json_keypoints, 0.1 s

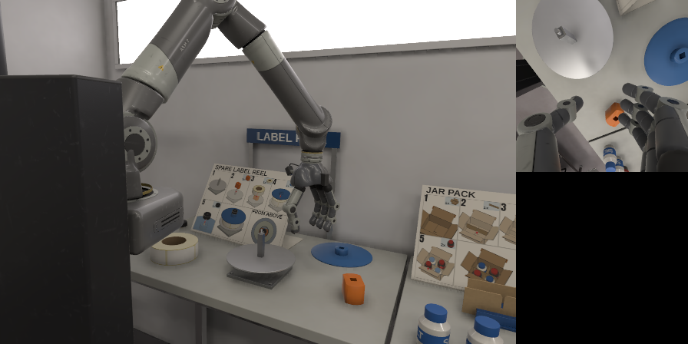R 414 -343 180, 0 1 -100, 73 -68 -1, 65, tips 0 -45 176, 30 43 178, 0 43 178, -30 43 178. Base. Camera -520 -443 484, 95 25 -17, 26 -96 2
{"arm": {"points": [414.1, -343.8, 300.3, 382.5, -314.2, 180.6, 444.9, -372.0, 180.1], "thumb": [0.0, -45.4, 175.8], "index": [30.3, 43.0, 177.9], "middle": [0.0, 43.0, 177.9], "ring": [-30.3, 43.0, 177.9]}, "base": [0.0, 0.0, 0.000]}

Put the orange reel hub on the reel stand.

{"arm": {"points": [393.5, -395.5, 274.2, 370.4, -359.8, 154.1, 417.8, -430.9, 154.3], "thumb": [0.0, -46.1, 176.4], "index": [30.3, 43.0, 178.5], "middle": [0.0, 43.1, 178.5], "ring": [-30.3, 43.1, 178.5]}, "base": [0.1, 0.0, 0.000]}
